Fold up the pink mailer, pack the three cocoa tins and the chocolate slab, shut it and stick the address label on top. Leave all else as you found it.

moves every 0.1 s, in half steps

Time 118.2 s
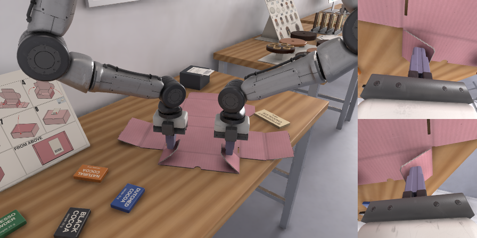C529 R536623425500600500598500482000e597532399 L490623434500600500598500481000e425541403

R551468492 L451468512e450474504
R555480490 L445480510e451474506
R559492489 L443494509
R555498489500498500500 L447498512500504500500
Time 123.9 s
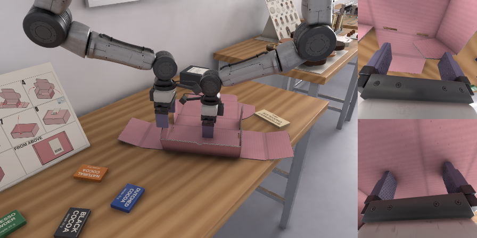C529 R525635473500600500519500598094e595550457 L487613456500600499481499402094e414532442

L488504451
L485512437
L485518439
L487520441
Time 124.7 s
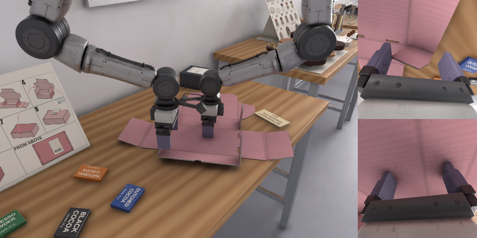C529 R525635473500600500519500598094e595550457 L492619434500600502481502402094e418538429

L597518472
L595528472
L592538478
L580556483
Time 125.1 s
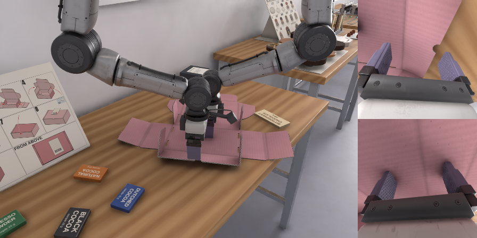C529 R525635473500600500519500598094e595550457 L513625428501600504481504402094e437547427

L563566487
L534546497
L511518507
L499502514
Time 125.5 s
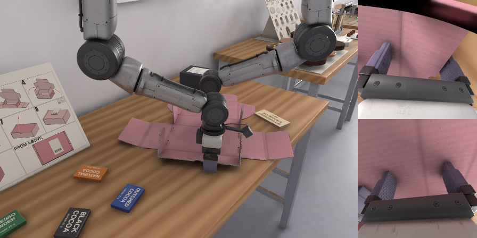C529 R525635473500600500519500598094e595550457 L522634427500600504481504402094e450550426

L499494516
L499484514
L499478518502500498487
L501476518500500496500
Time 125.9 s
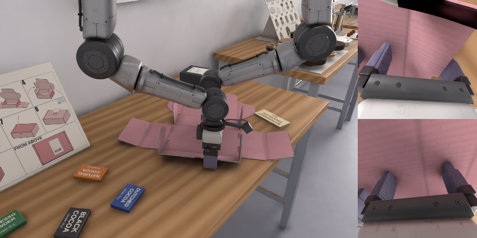C529 R525635473500600500519500598094e595550457 L523632430501600504481504402094e449549428

L498476520500500494473
L500478522501500492500e480494518
L500480524501500490473
L498484524499500490500
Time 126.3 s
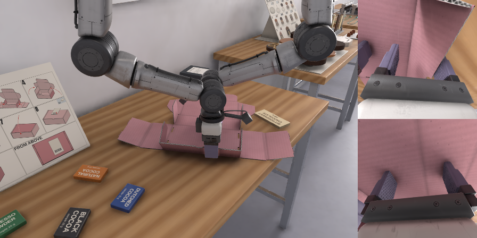C529 R525635473500600500519500598094e595550457 L524626432507600502481504402062e445548430

L497486518499500490478
L497488516499500490500
L497488514499500492481
L497490514499500492500
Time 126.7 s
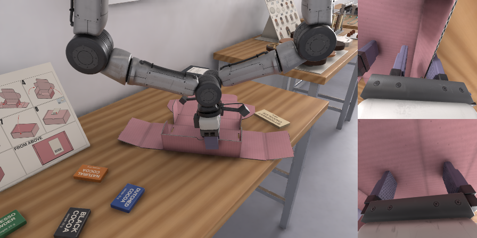C529 R525635473500600500519500598094e595550457 L524624434513599501482503402037e441547432

L499492514497500492481
L499494516497500490500
L499496514499500492481
L498496506500500494500
